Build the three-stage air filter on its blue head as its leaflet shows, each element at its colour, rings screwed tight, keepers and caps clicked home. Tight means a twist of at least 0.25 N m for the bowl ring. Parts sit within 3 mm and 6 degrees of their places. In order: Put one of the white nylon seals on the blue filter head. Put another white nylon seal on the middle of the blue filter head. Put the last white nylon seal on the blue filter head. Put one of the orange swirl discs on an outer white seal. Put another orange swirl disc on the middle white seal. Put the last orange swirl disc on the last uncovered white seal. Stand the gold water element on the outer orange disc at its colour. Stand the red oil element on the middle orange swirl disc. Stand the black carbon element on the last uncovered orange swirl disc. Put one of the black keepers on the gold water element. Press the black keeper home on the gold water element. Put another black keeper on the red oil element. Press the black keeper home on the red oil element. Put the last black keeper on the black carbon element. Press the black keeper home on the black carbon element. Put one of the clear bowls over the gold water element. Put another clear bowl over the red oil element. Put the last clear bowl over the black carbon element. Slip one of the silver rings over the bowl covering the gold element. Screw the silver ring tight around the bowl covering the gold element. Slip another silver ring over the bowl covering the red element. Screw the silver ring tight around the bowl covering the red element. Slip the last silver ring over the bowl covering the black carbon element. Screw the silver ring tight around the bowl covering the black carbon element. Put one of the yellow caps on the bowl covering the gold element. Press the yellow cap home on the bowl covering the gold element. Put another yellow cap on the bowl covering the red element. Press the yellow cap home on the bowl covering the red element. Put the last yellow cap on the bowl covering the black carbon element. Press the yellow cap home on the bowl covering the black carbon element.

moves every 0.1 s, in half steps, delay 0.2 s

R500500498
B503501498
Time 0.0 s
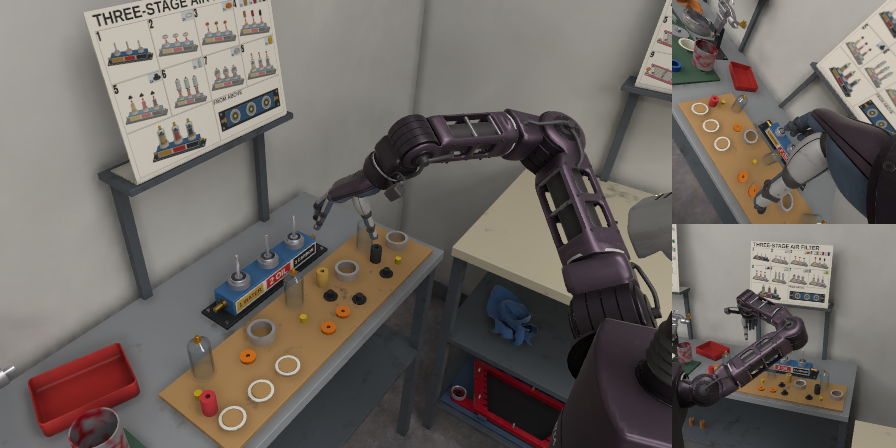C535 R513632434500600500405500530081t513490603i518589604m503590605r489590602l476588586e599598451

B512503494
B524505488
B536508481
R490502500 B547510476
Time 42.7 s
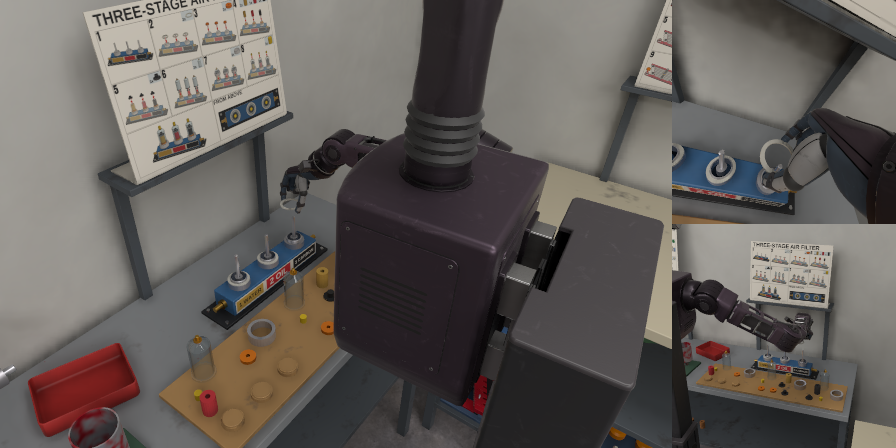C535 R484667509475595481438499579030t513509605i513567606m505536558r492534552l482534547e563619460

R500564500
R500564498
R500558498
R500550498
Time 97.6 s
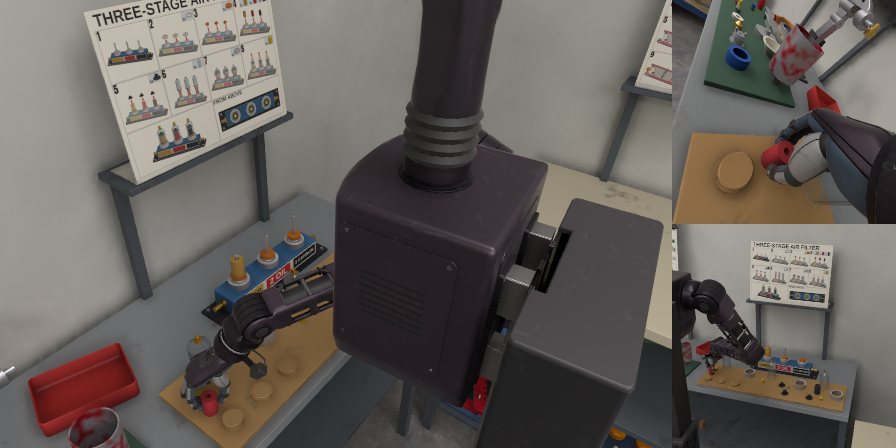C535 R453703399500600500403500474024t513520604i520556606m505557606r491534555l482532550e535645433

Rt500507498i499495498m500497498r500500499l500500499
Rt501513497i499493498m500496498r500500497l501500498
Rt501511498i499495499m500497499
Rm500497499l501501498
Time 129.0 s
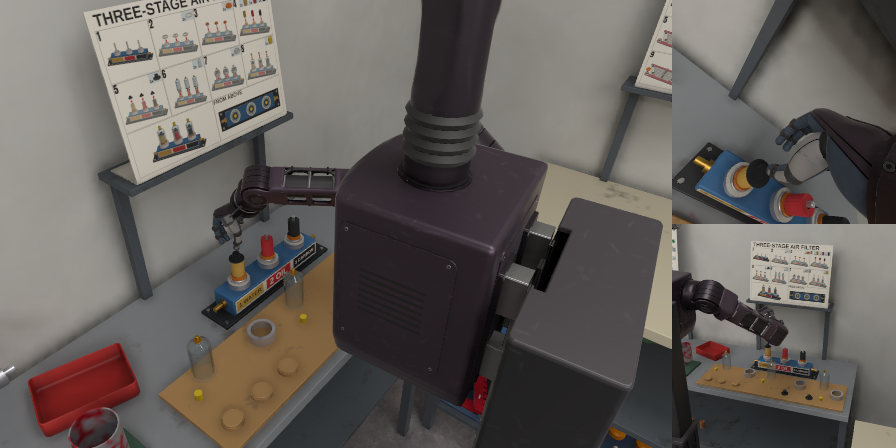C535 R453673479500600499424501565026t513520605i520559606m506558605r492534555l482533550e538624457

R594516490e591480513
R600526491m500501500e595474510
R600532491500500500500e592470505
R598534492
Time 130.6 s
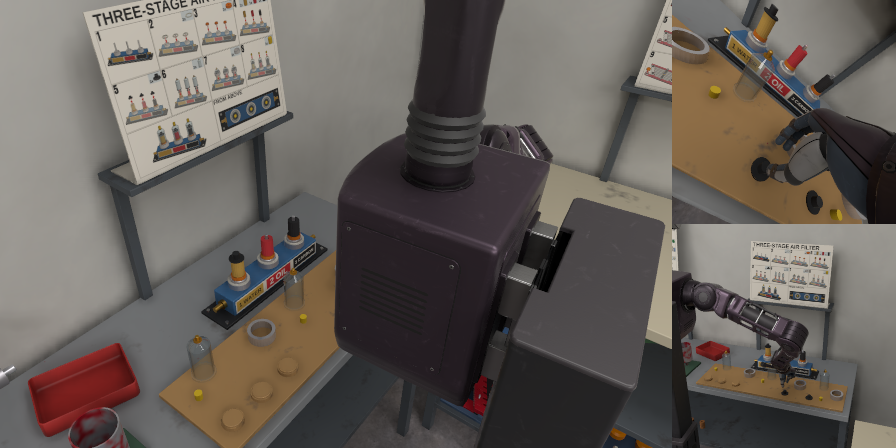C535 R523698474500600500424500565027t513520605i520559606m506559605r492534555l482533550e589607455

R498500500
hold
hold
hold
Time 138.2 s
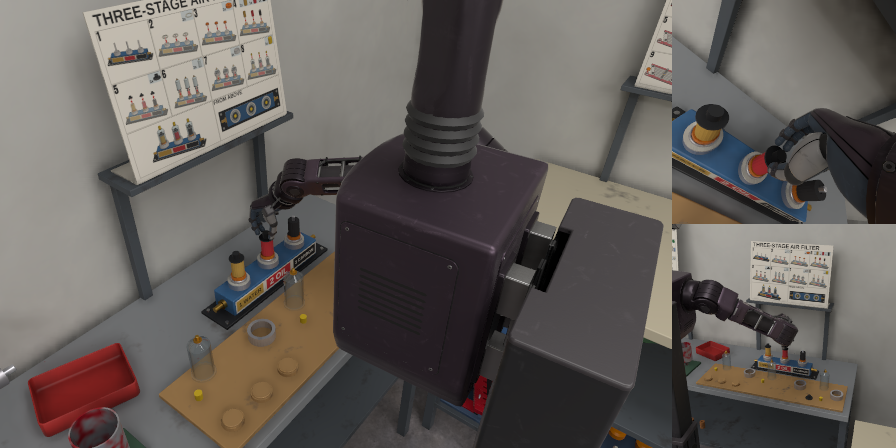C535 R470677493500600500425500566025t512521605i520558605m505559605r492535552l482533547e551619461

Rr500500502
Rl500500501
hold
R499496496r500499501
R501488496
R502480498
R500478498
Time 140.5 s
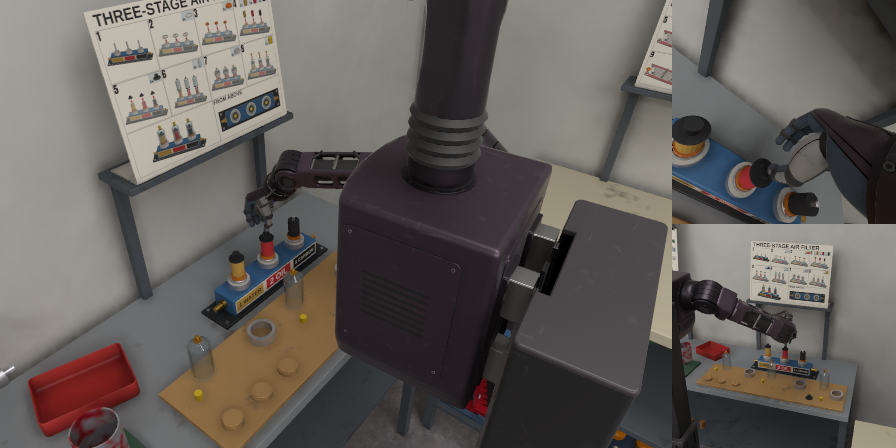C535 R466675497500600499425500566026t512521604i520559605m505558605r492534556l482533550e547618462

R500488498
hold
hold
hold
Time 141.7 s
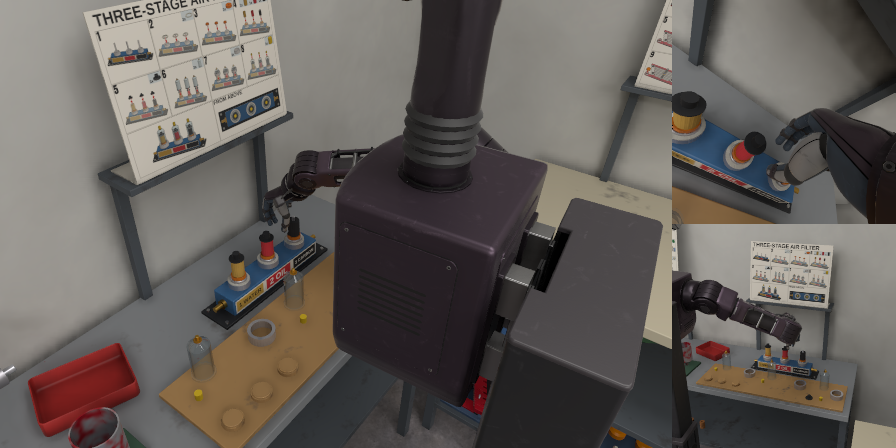C535 R479675498500600500431500572027t513520605i520559605m505559605r492534556l482533550e559615463

R611538498500520500500
R609540498500520500500
R609542498500520498500
R609542498500520498500
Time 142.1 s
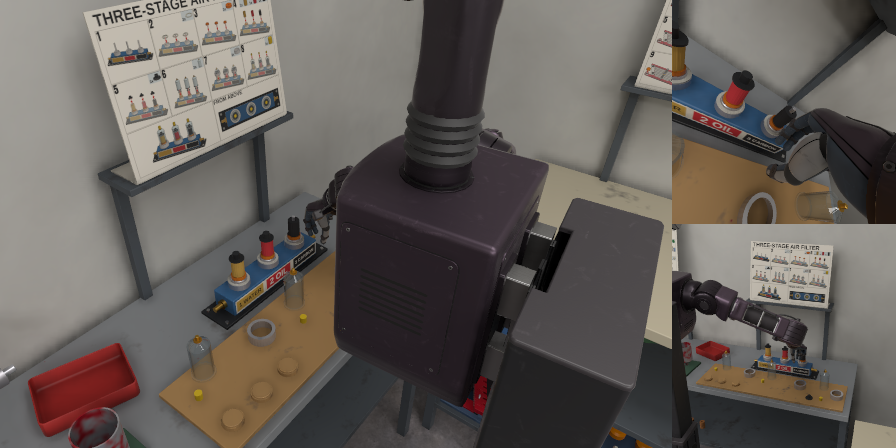C535 R500682497499600500441500581027t513520605i520559605m505559605r492534556l482533550e575609461

R609542498500520500500
R605544499500520500500
R595544498500518498500
R571540498500514498500e512506490
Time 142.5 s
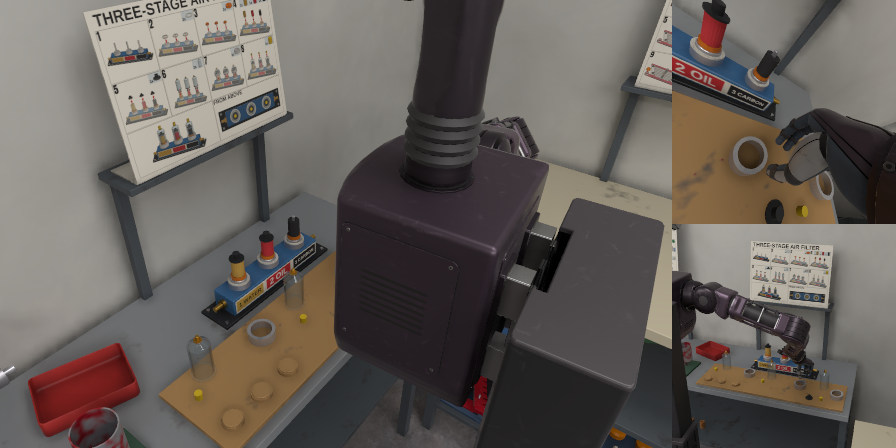C535 R522690497500600500452500588027t513520605i520559605m505559605r492534556l482533550e584603459

R544534499500510500500
R520520499
hold
hold
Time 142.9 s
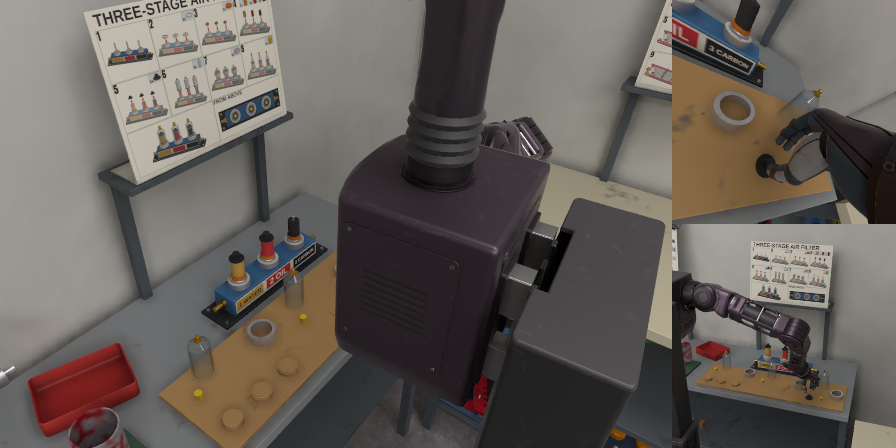C535 R541700497500600500463500593027t513520605i520559605m505559605r492534556l482533550e588604457

hold
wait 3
R496500501
hold
hold
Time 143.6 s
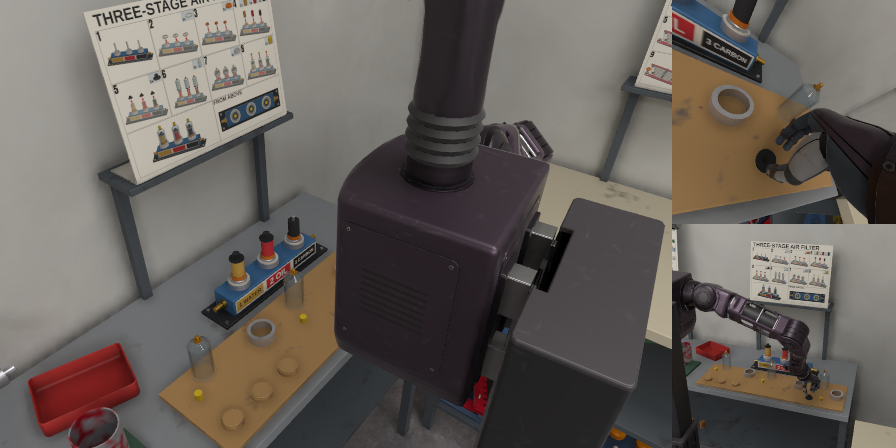C535 R542701497500600500464500593027t513520605i520559605m505559605r492534556l482533550e588605456

hold
R498510498
R498522500t500507500i500494500m500494500
R498526500m500490500
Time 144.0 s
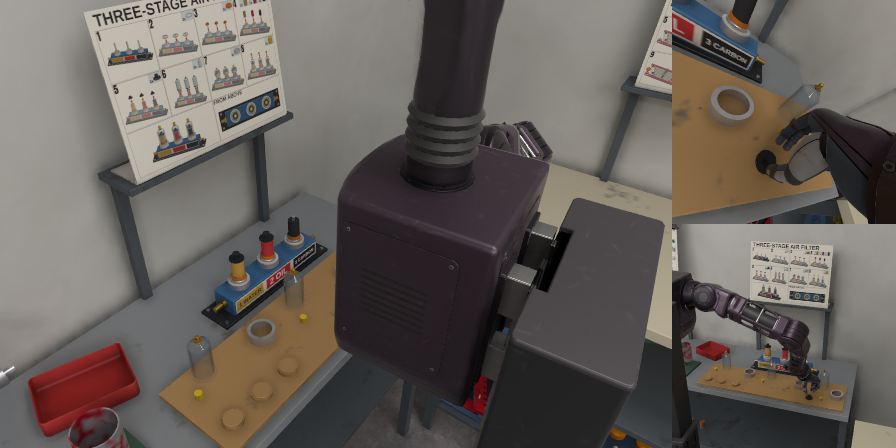C535 R541701497500600500464500593027t513520605i520559605m505559605r492534556l482533550e588605456

R498524498i500494500m500495500
R498514498t500505500i500495500m500495500
Rt500505498i499497499m500499499
Rt500509498i499496499m500497499r500500498l500500498
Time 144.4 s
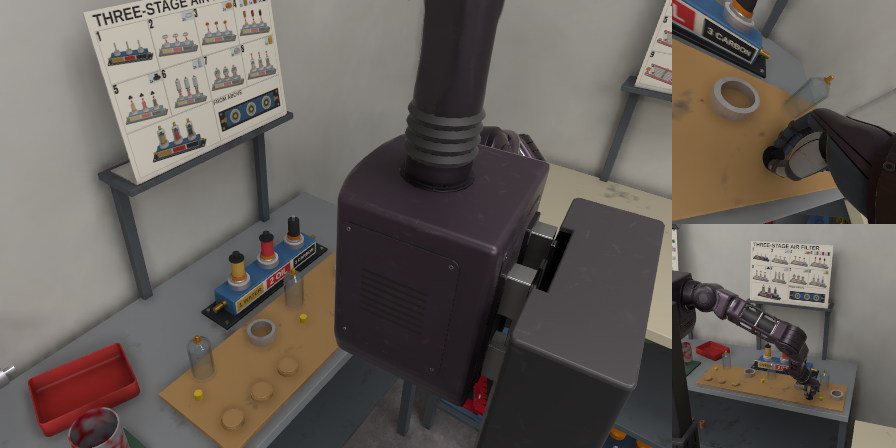C535 R541706497500600500464500593014t513526605i520553606m505552605r492534556l482533550e587610454

Rt500507498
Rt500505499m500497499r500500497
Rm500496499l500500498
Rr500500498
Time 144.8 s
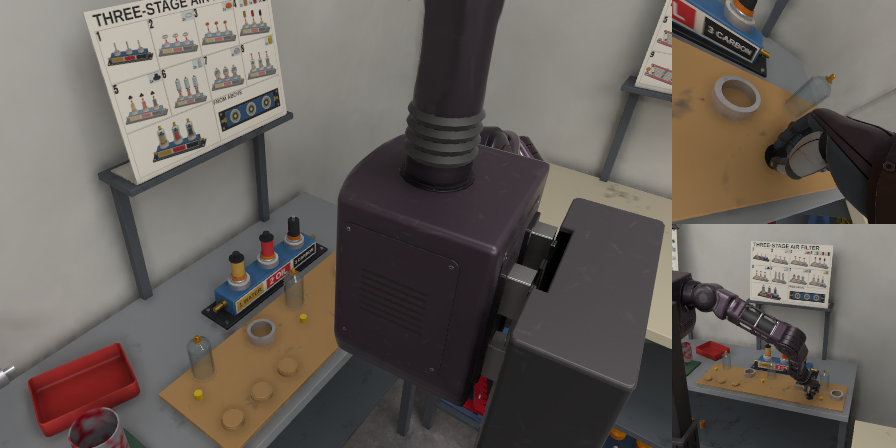C535 R541706497500600500464500593010t513529604i520551605m505552605r492534554l482533548e587611454

Rr499500498l500501498
hold
R498490498
R492472499t500505498r500501499l500501499
R474454504500498500500
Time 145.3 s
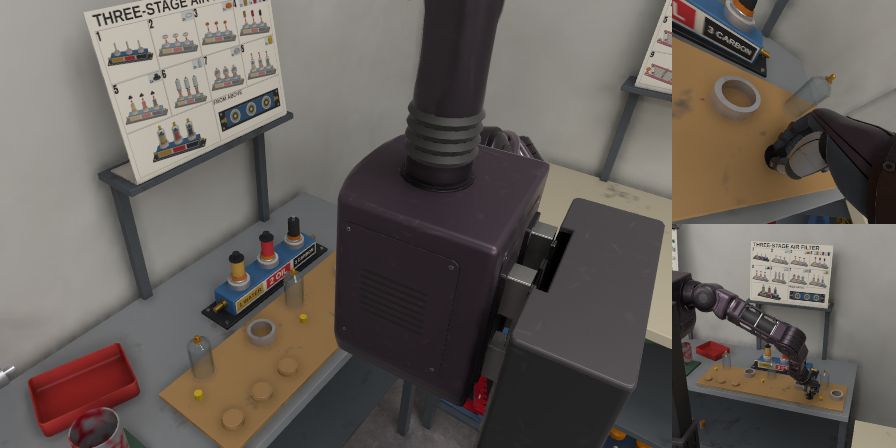C535 R541706497500600500464500593009t513529605i520550605m505551605r491534551l482534546e587611454

R449442511500496500500t500506498i500497499r500501499
R426438519500496500500r500501499
R414440521500494500500
R406440522500494500500
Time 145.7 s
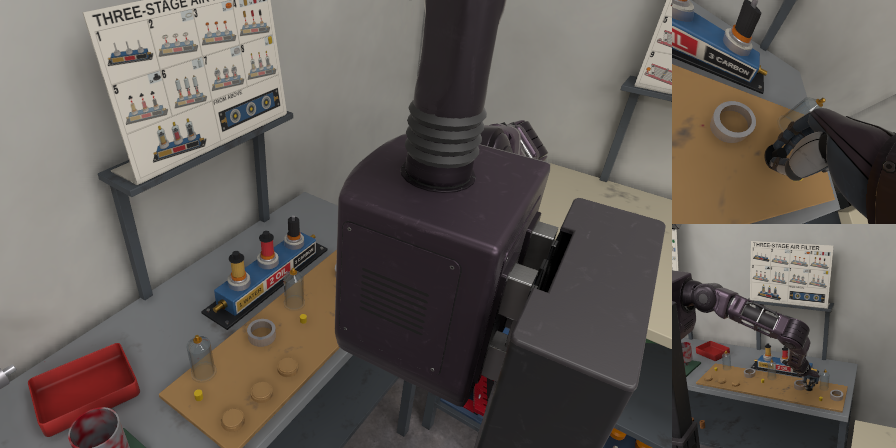C535 R534697499500600500463500593009t513529604i520550605m505551605r491535550l482534545e586605457

R404440522500494500500
R402440523500494500500
R404440522500492500500
R404442522500492500500
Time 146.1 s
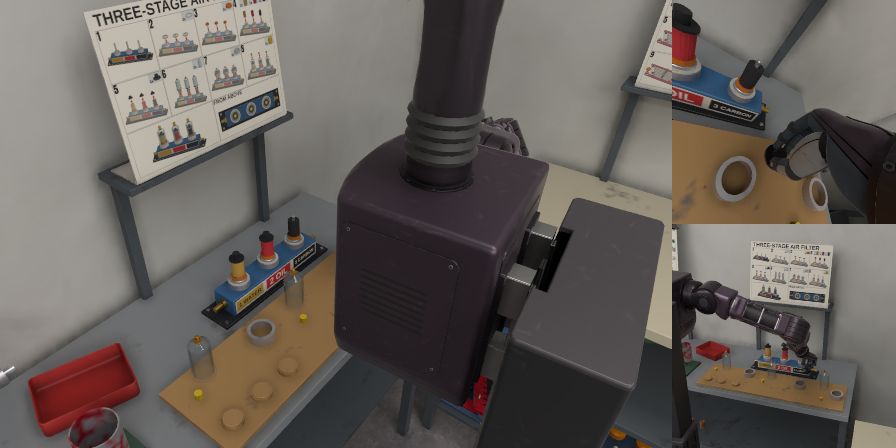C535 R515685504500600500459500591009t513529604i520550605m505551605r492535550l482534545e580605461

R404442522500494500500
R408450520500496500500
R414464519502496502500
R434488515502496502500
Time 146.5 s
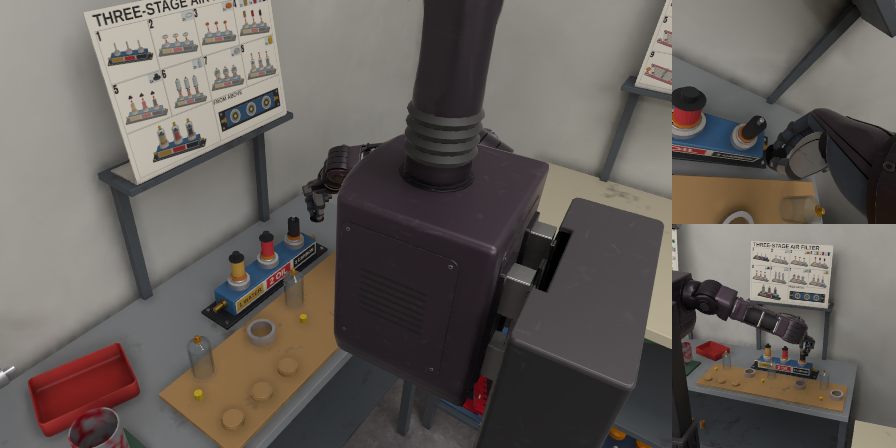C535 R496673509500600499455501589009t513529604i520550605m505551605r492535550l482534545e569609463

R459512509500496500500
R482520503500498500500
hold
hold
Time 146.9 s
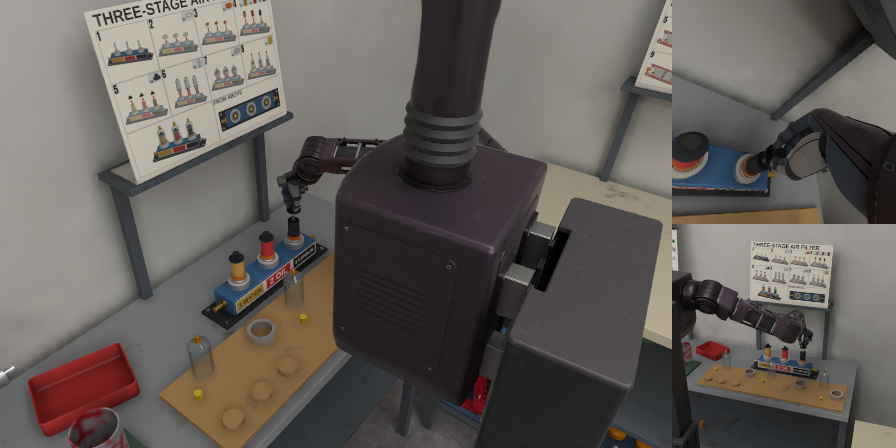C535 R485671512500600499452501588009t513529604i520550605m505551605r492535550l482534545e556614463

hold
hold
hold
hold
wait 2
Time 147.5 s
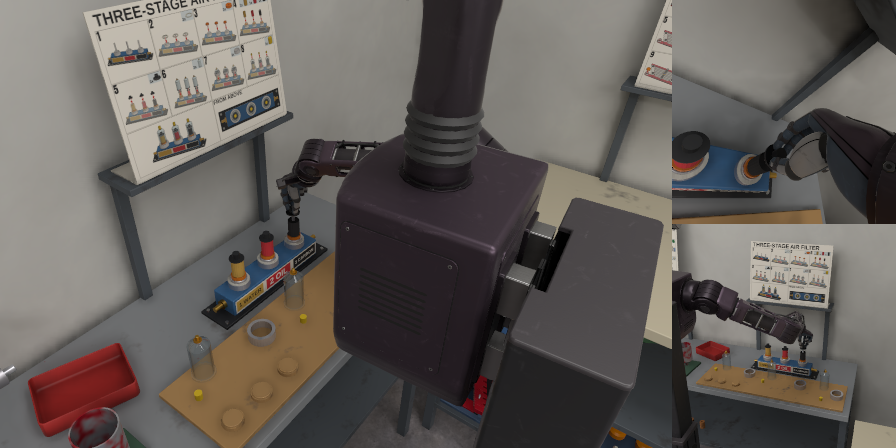C535 R484673512500600500452500588009t513529604i520550605m505551605r492535549l482534545e556615463

hold
R502500498
R500504498
R500506498
R500508498
R500510498
R500508498
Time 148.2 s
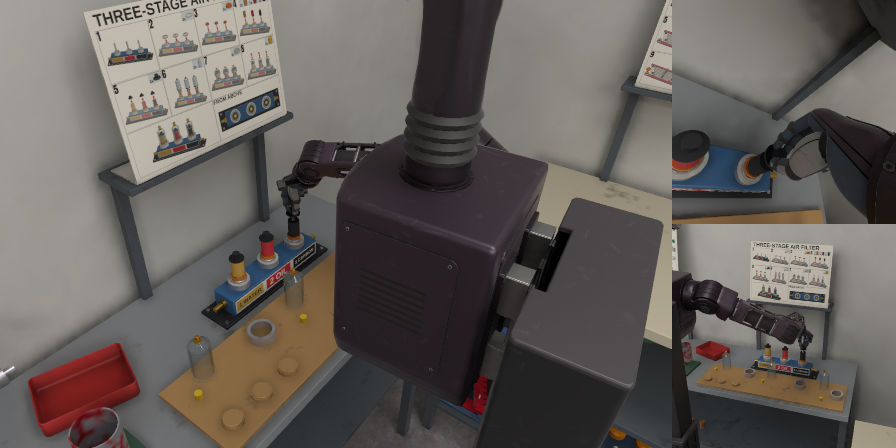C535 R484674513500600500452500588009t513529604i520550605m505551605r492535549l482534545e555616463

R499506496
R499506496t500505499m500496498r500500499
R499508496
R500498498
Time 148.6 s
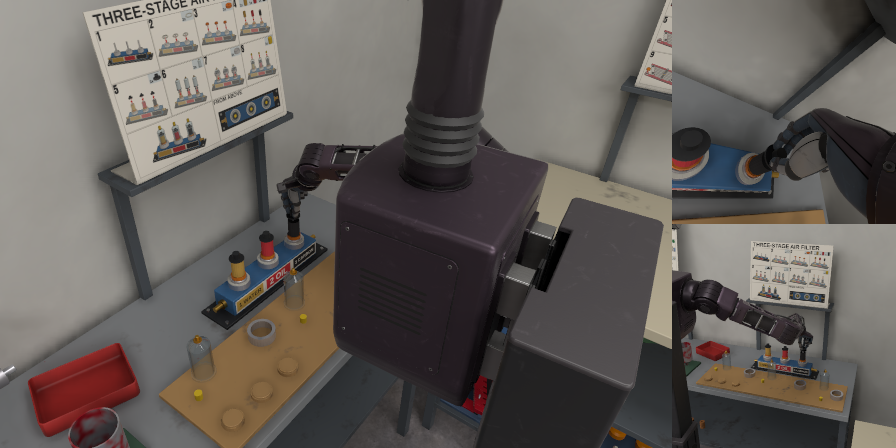C535 R484676513500600500452500588009t513529604i520550605m505551605r492535549l482534545e555616463

hold
hold
hold
hold
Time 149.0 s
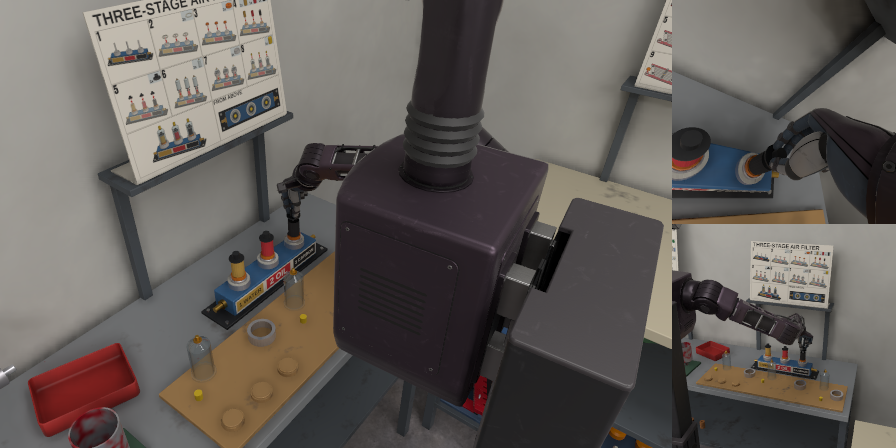C535 R484676513500600499452500588009t513528605i520549605m505550605r492535549l482534545e555616463

hold
R499494496
R499490496
R501486496
R502486498
R500490498
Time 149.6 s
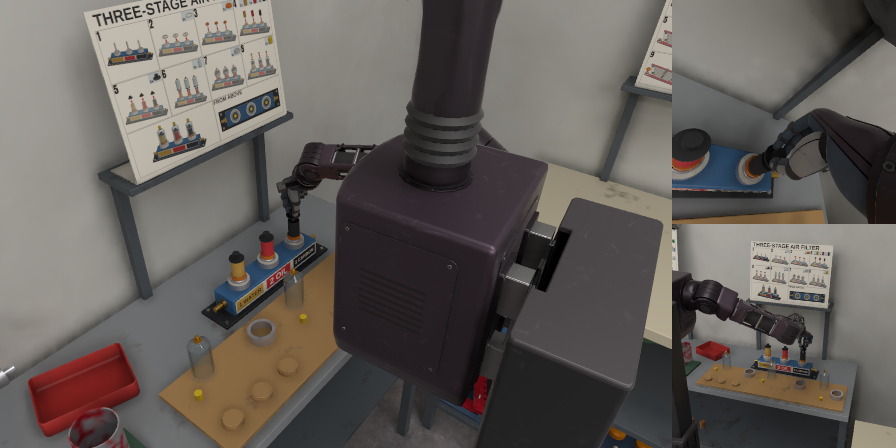C535 R484675512500600500452500588009t513528605i520549605m505550605r492535549l482534545e555616463

hold
hold
hold
hold
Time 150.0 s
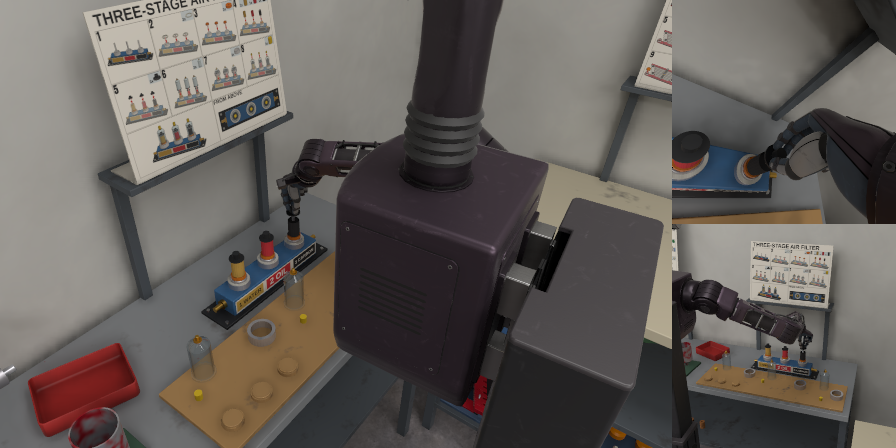C535 R484673512500600499452500588009t513528605i520549605m505550605r492535549l482534545e556615463

R500500498
R500504498
R497508496
R499510496
R500508498
R500508498
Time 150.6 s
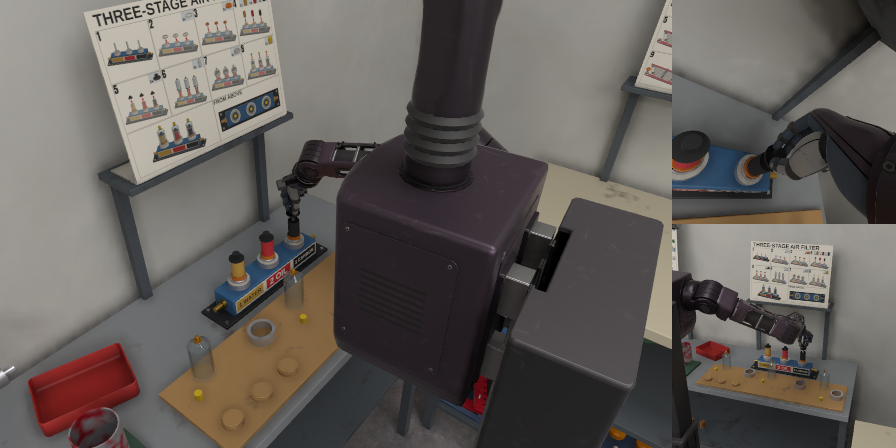C535 R484674512500600500452500588009t513528605i520549605m505550605r492535549l482534545e555616463

R500506498
R499506496
R500498498
hold
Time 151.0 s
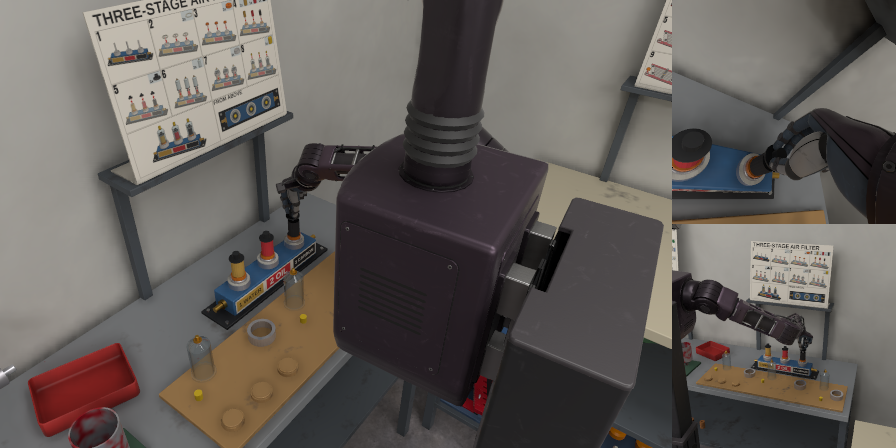C535 R484676512500600500452500588009t513528605i520549605m505550604r492535549l482534545e555617462

hold
hold
hold
hold
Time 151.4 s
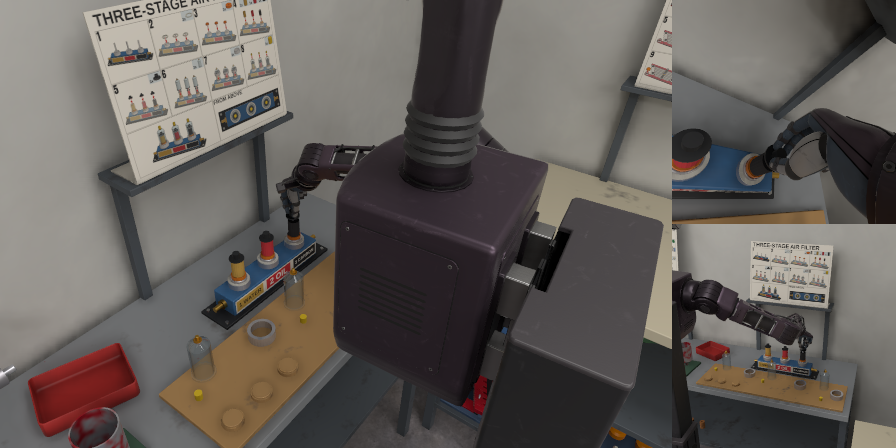C535 R484676513500600499452500588009t513528605i520549605m505550604r492535549l482534545e555617462

R501494496
R501490496
R500486498
R500486498
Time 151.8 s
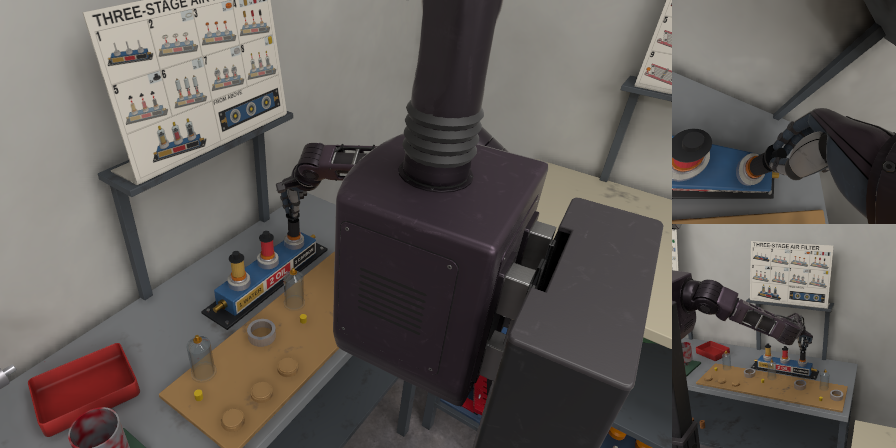C535 R484675512500600500452500588009t513528605i520549605m505550605r492535549l482534545e555616462

hold
hold
hold
R500498498
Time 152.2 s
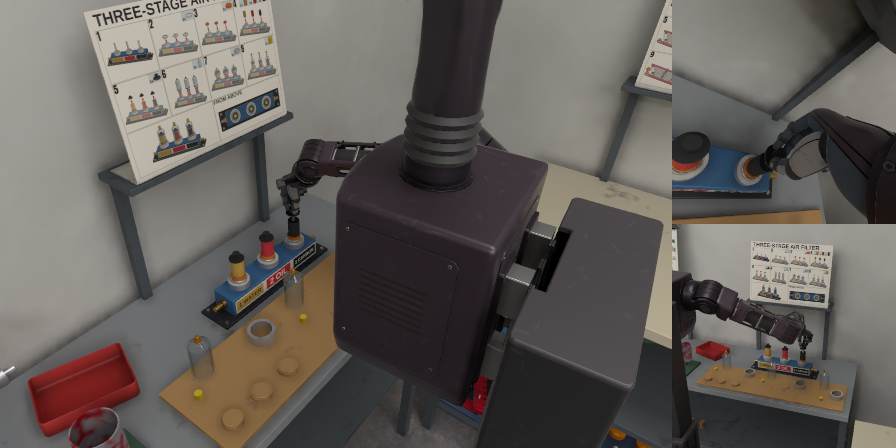C535 R484673512500600499452500588009t513528605i520549605m505550605r492535549l482534545e555616463

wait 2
R500500498t501507498m500497499
R502504498
R502508498
R500510498
R500508498
R499508496
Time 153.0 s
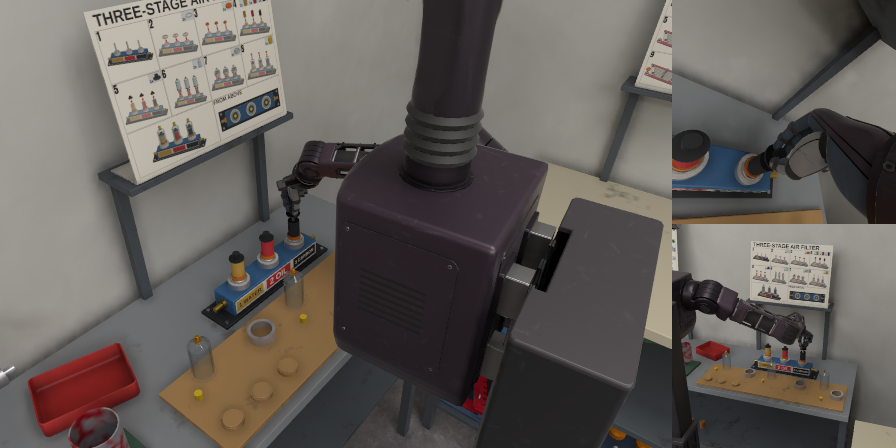C535 R484674513500600500452500588009t513529604i520550605m505551605r492535549l482534545e555616463

R499506496
R500506498
R500498498
hold
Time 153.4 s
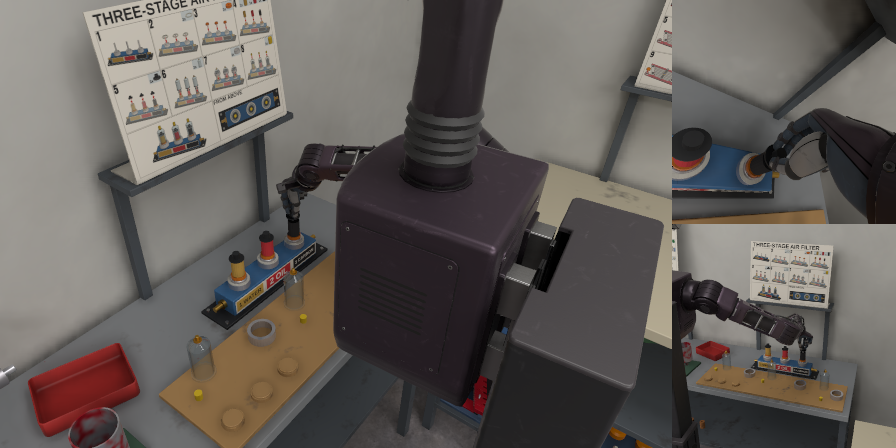C535 R484676512500600500452500588009t513528604i520550605m505550605r492535549l482534545e555617462

hold
hold
hold
hold
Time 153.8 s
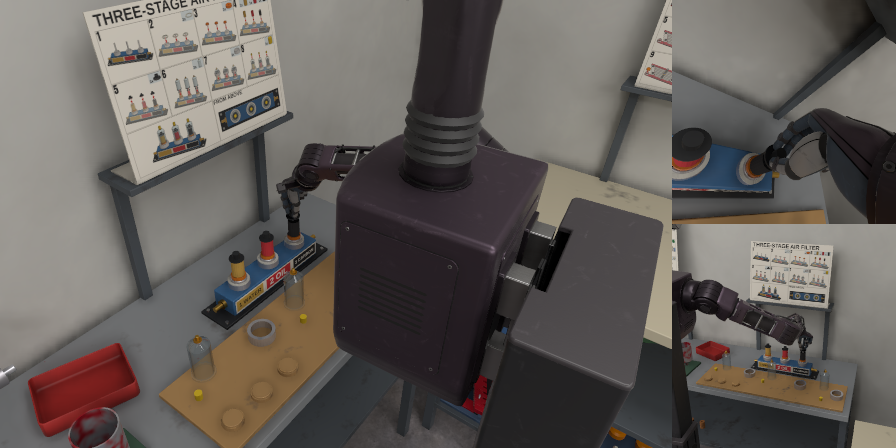C535 R484676512500600499452500588009t514528604i520550605m505550605r492535549l482534545e555617462

R500494498
R500488498
R500486498t499506498
R501488496
R499492496
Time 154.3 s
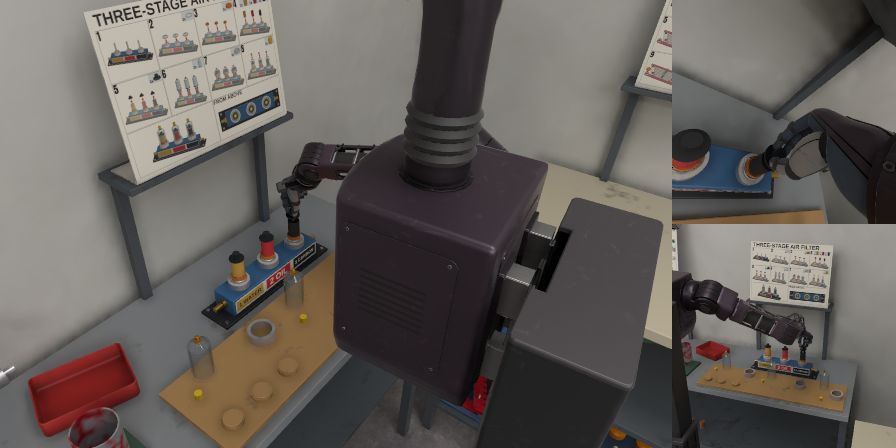C535 R484675513500600500452500588009t514528604i520550605m505550605r492535549l482534545e555616463

R500496498
hold
hold
hold
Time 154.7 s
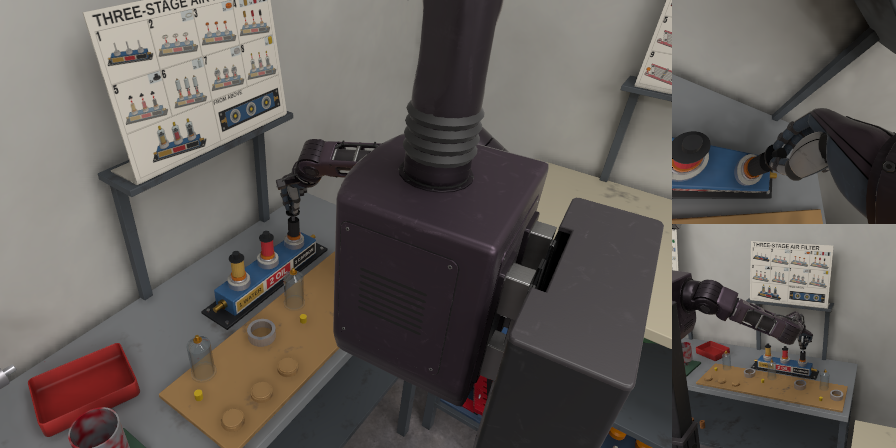C535 R484673512500600499452500588009t513528604i520550605m505551605r492535549l482534545e555616463

R501500496
R501504496
R501506496
R499508496
R499508496
R499508496
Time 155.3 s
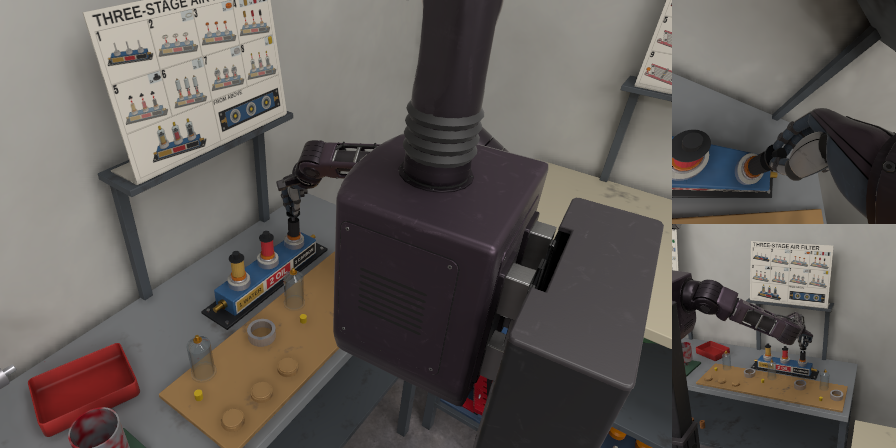C535 R484674512500600500452500588009t513528604i520550605m505551605r492535549l482534545e555616463

R502508498
R502508498
R500506498
R500506498
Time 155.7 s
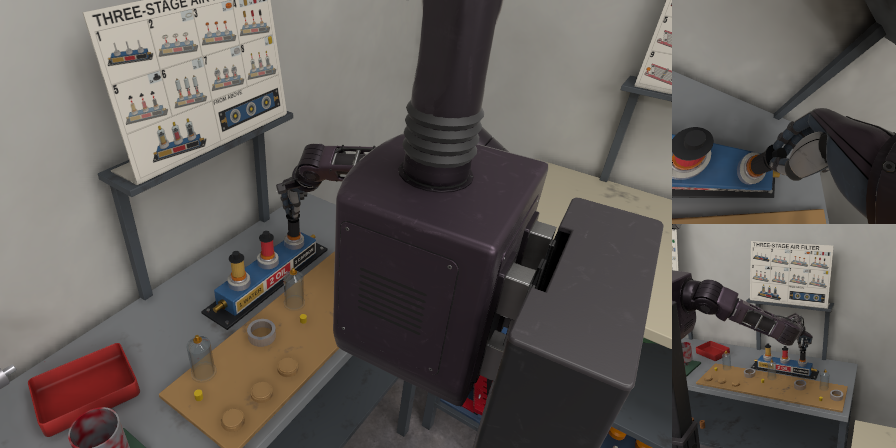C535 R484676512500600500452500588009t513528604i520550605m505551605r492535549l482534545e555617462

R500504498
hold
hold
hold
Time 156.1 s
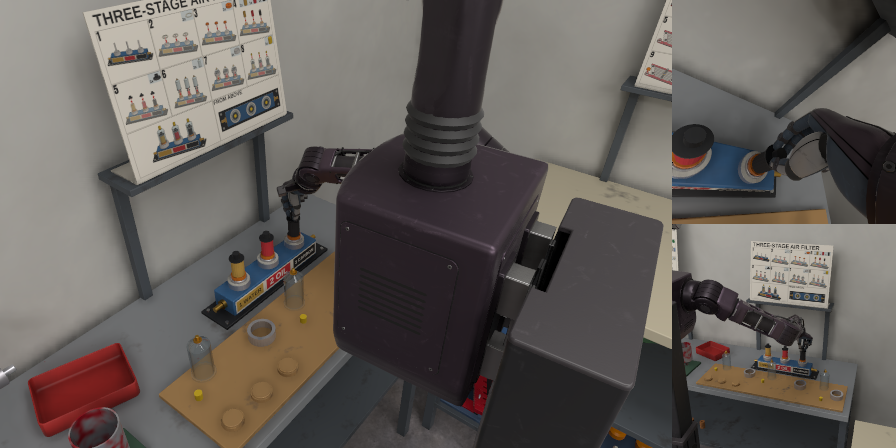C535 R484677512500600499452500588009t513529604i520550605m505551605r492535549l482534545e555617462

Rt500503500i500499500m500498500
R500500498t501500500i500499500m500499500
Rt500498500i500502500m500502500
Rt500496500i500504500m500504500
Rt500493500i500508500m500508500r500500502l500500501
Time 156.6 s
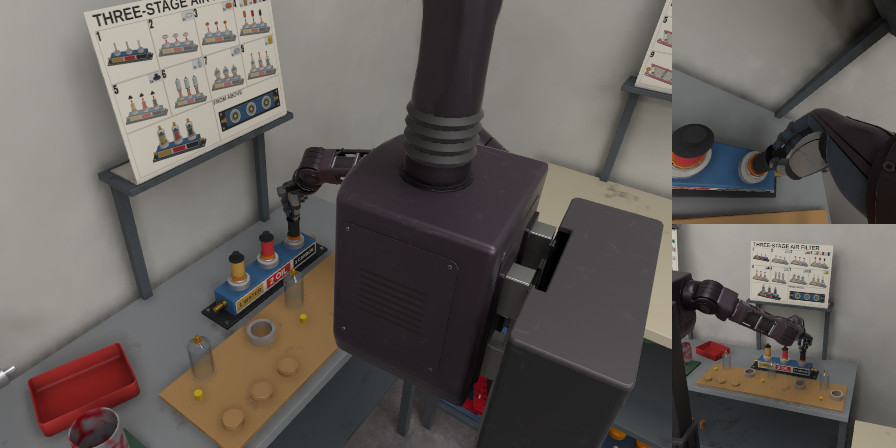C535 R484678512500600499452500588010t513528605i520550605m505551605r492535549l482534545e555618462

Ri500507500r500498503l500499503
Rt500496500m500504500
Rr500498503l500500502
Rr500500502l500500501
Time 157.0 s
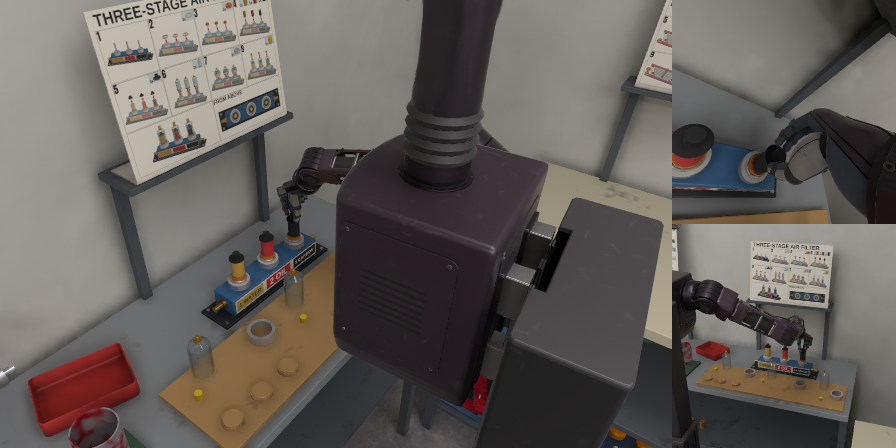C535 R484678512500600500452500588024t513521605i520557605m505558605r492534551l482534546e554618462

Rr500500502l500500501
hold
Rr500500502l501500501
R502494498
R501486496
R499480496r500501501l500500501
R500478498
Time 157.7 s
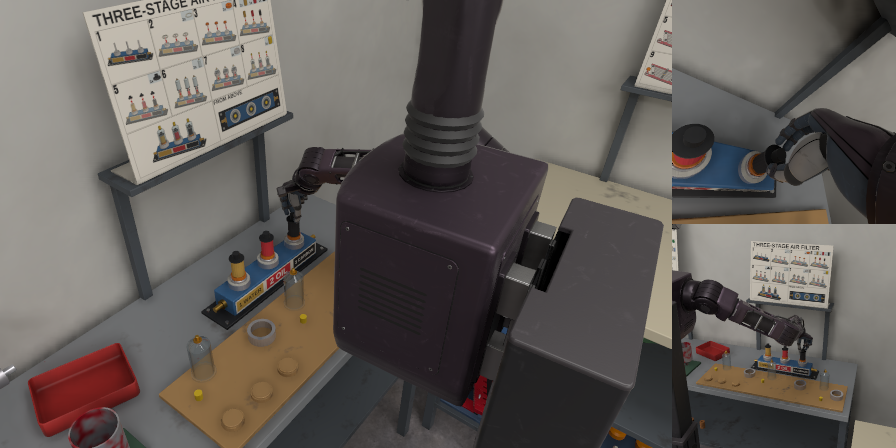C535 R484677512500600500452500588026t513520605i520558605m505559605r492533555l482534549e555617462

R499482504l500499501
R494488513
R489494520
R488498524
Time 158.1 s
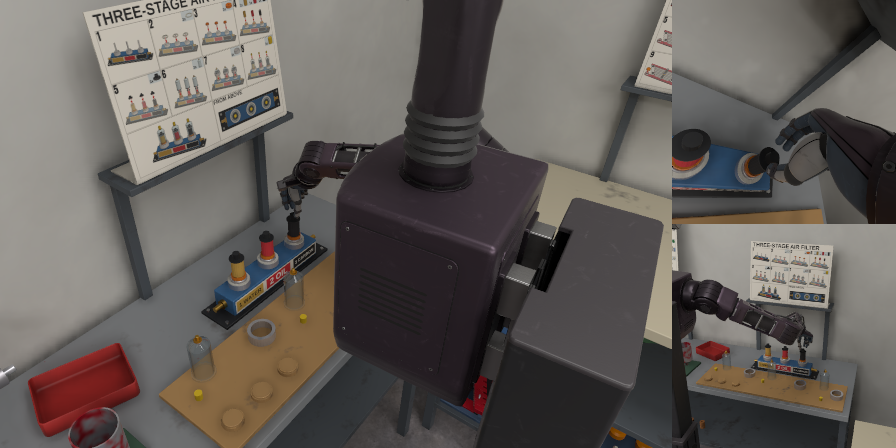C535 R484674512500600500452500588026t513520605i520558605m505559605r492534556l482534550e555616463

R491504520
R495508509
R500512500
R502514498
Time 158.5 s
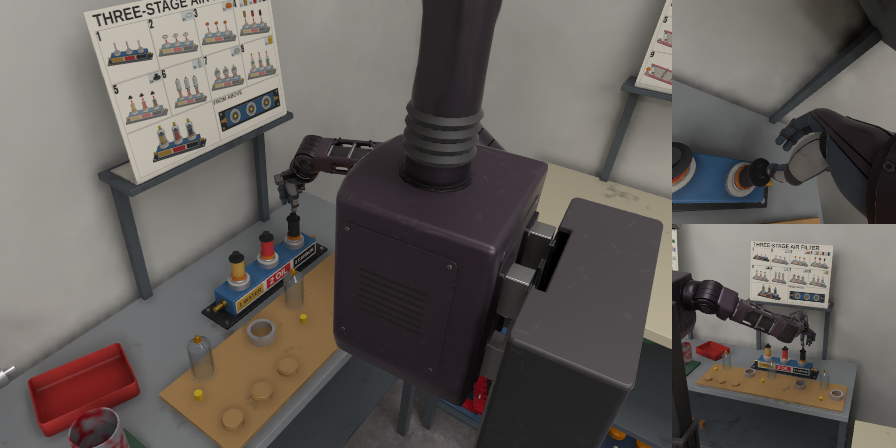C535 R482673517500600499452501588026t513520605i520558605m505559605r492534556l482533550e551616463

R502516498
R500522498t499499500
R500524500
hold
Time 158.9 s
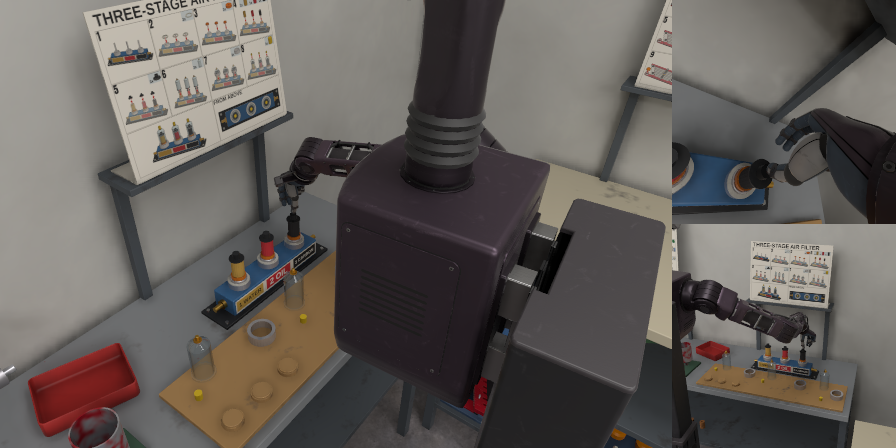C535 R482675518499600500452500588025t513521604i520558605m505559605r492534556l482533550e550617463

R500518498
R500510498
R500500498t499498501
R500492498
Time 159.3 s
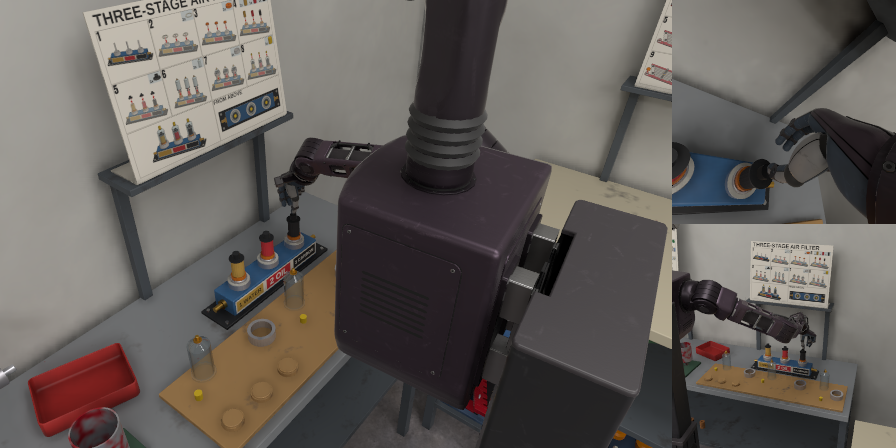C535 R482675518499600499452500588025t513521604i520558605m505559605r492534556l482533550e549617462

R500488498
hold
Rt500501500
hold
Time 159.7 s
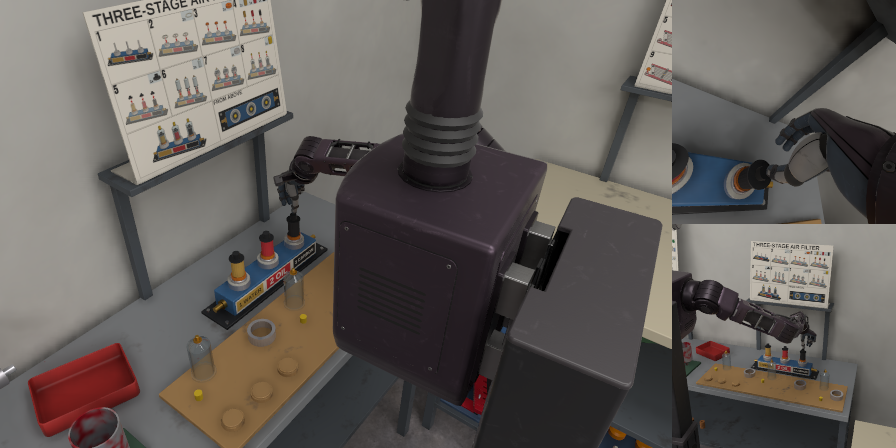C535 R482674518500600499452501588027t512519605i520558605m505559605r492534556l482533550e550617463

R502498498
hold
R499496494
R493490481500494500500
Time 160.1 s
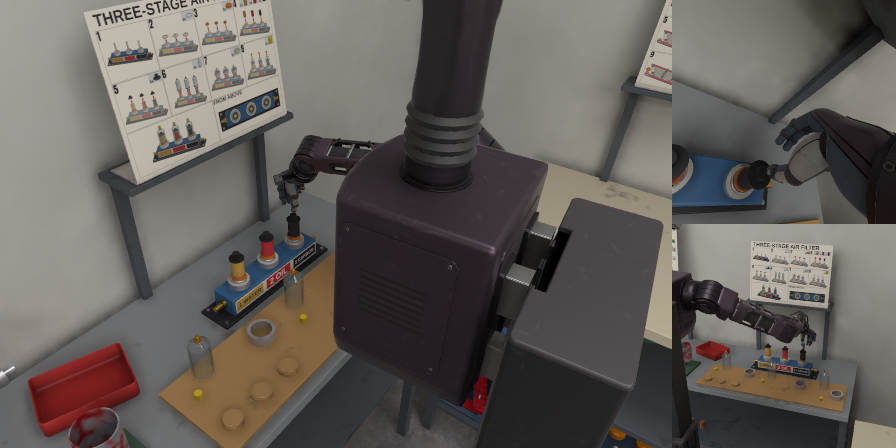C535 R482674518500600499452500588026t512520605i520558605m505559605r492534556l482533550e551616463

R488482464500488500500t500495500i500506500m500506500
R480482439500480500500t500485500i500515500m500515500
R472488418500474500500
R466494404500468500500
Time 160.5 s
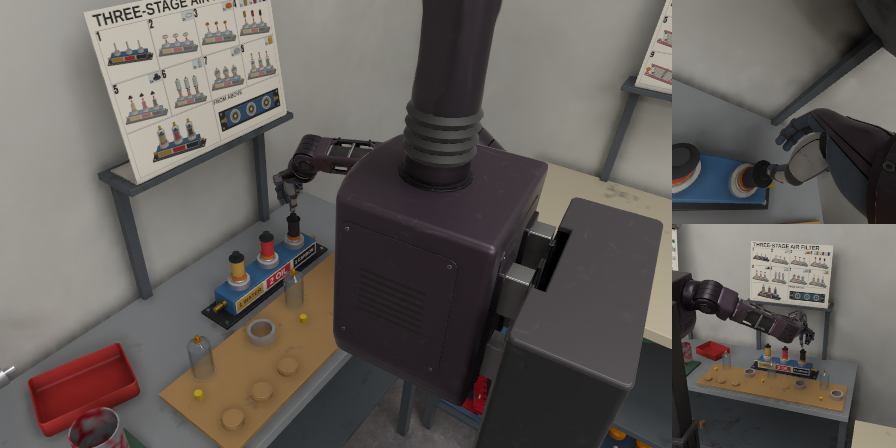C535 R481672515500600500449500586028t512519605i520559605m505560605r492534556l482533550e552616463

R463496399500466500500e508502499
R460498395500466500500e502504498
R460500395498466500500
R460502393498466500500
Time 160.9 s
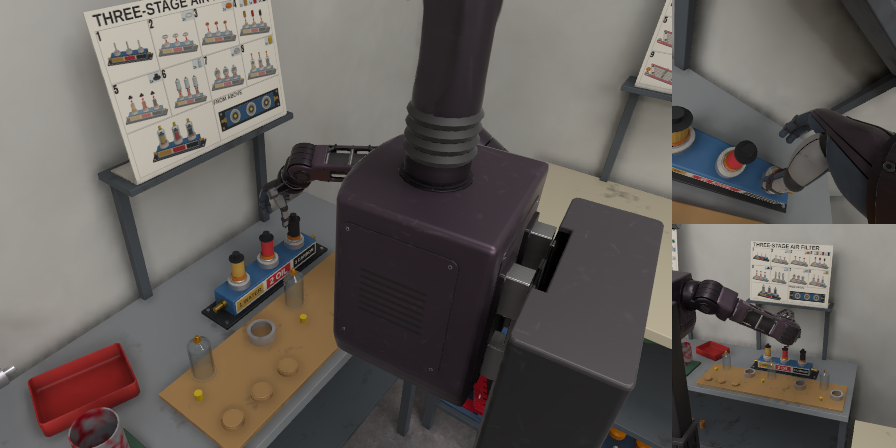C535 R474670497500600500432500573055t512505605i520573605m505573605r492534556l482533550e555616462

R462500397500466500500
R462502395500466500500
R462500397500466500500
R462502395498466500500
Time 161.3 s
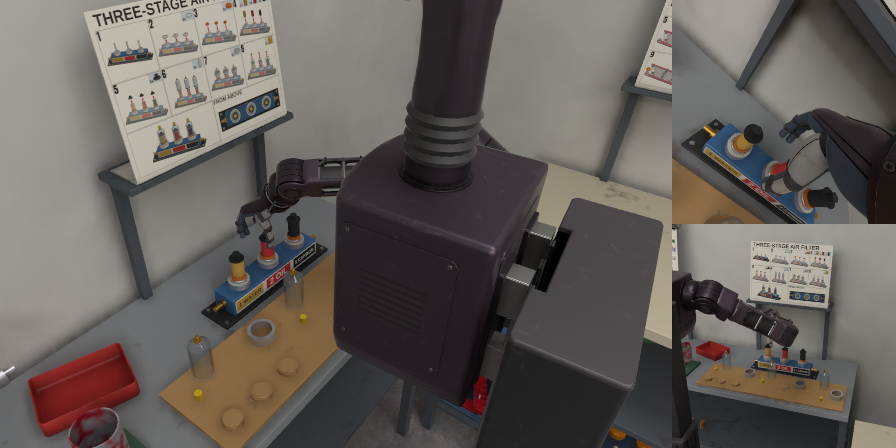C535 R466670476500600500417500555056t512505605i520573605m505574605r492534556l482533550e553619461

R462500397498466500500
R462502397500466500500
R463502399500466500500
R460506397500466500500e452516482
